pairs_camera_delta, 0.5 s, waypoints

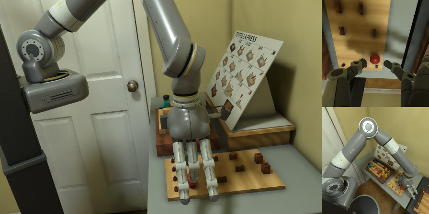R 78 155 642, 11 93 36, 3 36 -93, 48, tips 0 -37 176, 30 125 157, 0 34 178, -30 124 157. Base. Camera 461, -11 -93 -36

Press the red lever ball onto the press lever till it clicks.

position x=+3 y=+22 z=+9 rotation rx=+0.0 ry=+0.1 rz=-0.1 grip=-17 thumb thumb_x=+0 thumb_y=+9 thumb_z=+0 index index_x=+0 index_y=+0 index_z=+0 middle middle_x=+0 middle_y=-9 middle_z=+0 | base forward=+0 left=+0 turn_left=+0.0
